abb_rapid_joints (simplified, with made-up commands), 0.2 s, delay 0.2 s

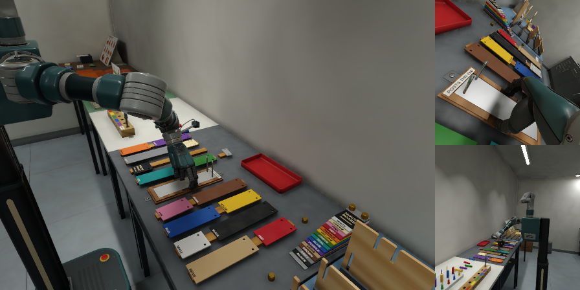R joints 89 49 -125 108 -119 91 -22, 451 -296 24, 0 -1 -100, -2 -100 1, 63, tips 15 8 124, 24 85 125, 6 86 125, -10 41 66, -21 39 60. Torso joints 763. Base. Camera 119 -1028 598, 47 75 -47, 85 -53 0
MoveAbsJ [89.3,49.3,-124.8,107.7,-118.7,91.2,-22.1], v10, fine, tool0;
g_MoveTo 62.8;
Set_thumb [15.2,7.9,124.3];
Set_index [24.1,85.3,125.4];
Set_middle [6.2,86.0,125.2];
Set_ring [-9.6,40.7,65.8];
Set_little [-21.2,39.2,59.7];
Set_torso [762.9];
Set_base [0.0,0.0,0.0];

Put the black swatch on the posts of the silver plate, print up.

MoveAbsJ [93.0,53.3,-124.5,108.9,-118.2,92.4,-26.5], v150, fine, tool0;
g_MoveTo 62.4;
Set_thumb [15.4,7.9,124.3];
Set_index [24.0,84.3,125.4];
Set_middle [6.2,85.9,125.3];
Set_little [-20.8,39.3,60.0];
